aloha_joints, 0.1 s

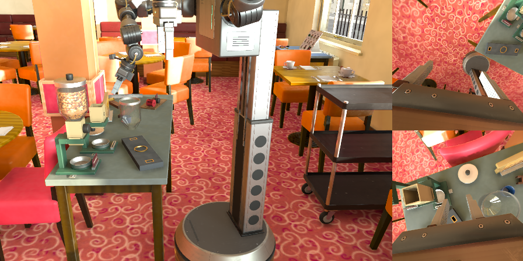R joints 90 17 -117 111 -72 -38 22, 532 -158 241, 48 -8 -87, -28 -96 -7, 41. L joints -16 131 12 114 -65 33 132, 406 489 516, 0 0 -100, 0 -100 0, 110. Torso joints 914. Base. Camera 583 1456 668, -25 -89 -37, -96 27 1
[-0.274, 2.294, 0.215, 1.989, -1.130, 0.568, 2.304, 1.00, 1.563, 0.293, -2.040, 1.943, -1.253, -0.668, 0.390, 0.37, 0.914, 0.000, 0.000, 0.000]

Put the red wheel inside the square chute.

[-0.271, 2.297, 0.217, 1.990, -1.131, 0.571, 2.305, 1.00, 1.547, 0.457, -2.064, 2.080, -1.205, -0.738, 0.369, 0.12, 0.912, 0.000, 0.000, 0.000]
